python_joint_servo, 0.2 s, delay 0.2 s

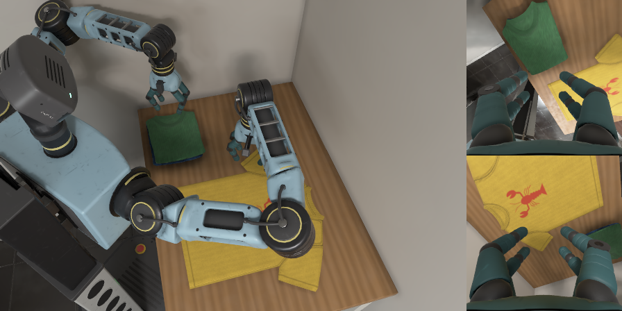R joints 139 72 -121 124 -70 95 117, 372 -281 243, 0 0 -100, -37 93 0, 48, tips 19 -32 131, 19 32 131, -19 32 131, -19 -32 131. L joints 110 21 -89 103 -70 93 14, 388 10 251, 0 1 -100, 37 -93 -1, 47, tips 19 31 131, 19 -33 132, -19 -33 132, -19 33 132. Torso joints 668. Base. Camera -121 -551 1033, 48 32 -82, 56 -83 1
right.servo_j([2.421, 1.263, -2.116, 2.166, -1.219, 1.667, 2.044])
right.gripper.move(0.048)
right.move_thumb(0.019, -0.032, 0.131)
right.move_index(0.019, 0.032, 0.131)
right.move_middle(-0.019, 0.032, 0.131)
right.move_ring(-0.019, -0.032, 0.131)
left.servo_j([1.916, 0.363, -1.562, 1.795, -1.227, 1.630, 0.253])
left.gripper.move(0.047)
left.move_thumb(0.019, 0.031, 0.131)
left.move_index(0.019, -0.033, 0.132)
left.move_middle(-0.019, -0.033, 0.132)
left.move_ring(-0.019, 0.033, 0.132)
torso.move(0.668)
base.move(0.000, 0.000, 0.000)

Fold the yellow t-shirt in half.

right.servo_j([2.342, 1.194, -2.129, 2.104, -1.262, 1.581, 1.733])
right.gripper.move(0.022)
right.move_thumb(0.019, -0.024, 0.130)
right.move_index(0.019, 0.023, 0.130)
right.move_middle(-0.019, 0.023, 0.130)
right.move_ring(-0.019, -0.023, 0.130)
left.servo_j([1.919, 0.327, -1.605, 1.846, -1.235, 1.562, 0.614])
left.gripper.move(0.032)
left.move_thumb(0.019, 0.028, 0.131)
left.move_index(0.019, -0.029, 0.131)
left.move_middle(-0.019, -0.029, 0.131)
left.move_ring(-0.019, 0.029, 0.131)
